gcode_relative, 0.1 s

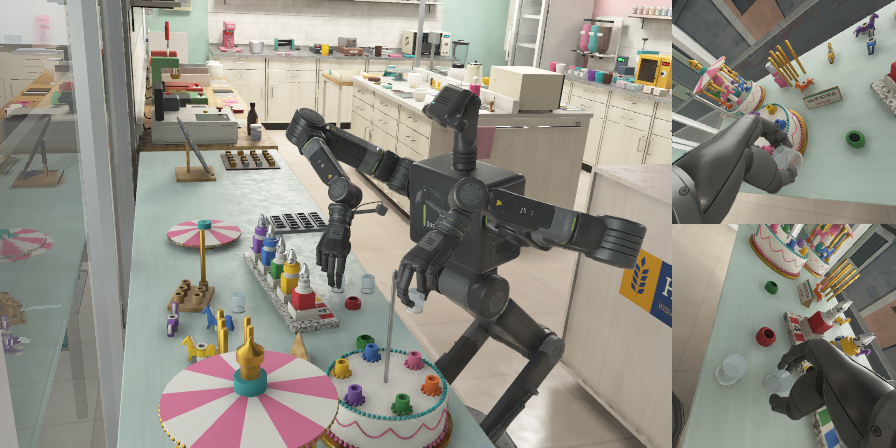R 406 -40 33, 0 0 -100, 75 66 0, 37, tips 15 21 124, 23 73 125, 6 72 125, -10 40 66, -21 39 60. L 485 330 164, 0 0 -100, -100 -6 0, 26, tips 15 -26 124, 24 -67 125, 6 -68 125, -10 -43 56, -22 -41 51. Base. Camera 1279 1146 724, -55 -76 -35, -82 57 5

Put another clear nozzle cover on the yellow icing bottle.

T1 G91 G1 X-0.1 Y0.1 Z-0.4 A0.0 B0.0 C0.0 S29.6
T1 M100 (thumb) 0.1 1.8 0.0
T1 M100 (index) 0.0 -2.2 0.0
T1 M100 (middle) 0.0 -2.1 0.0
T2 G91 G1 X0.0 Y0.0 Z0.0 A0.0 B0.0 C0.0 S11.5
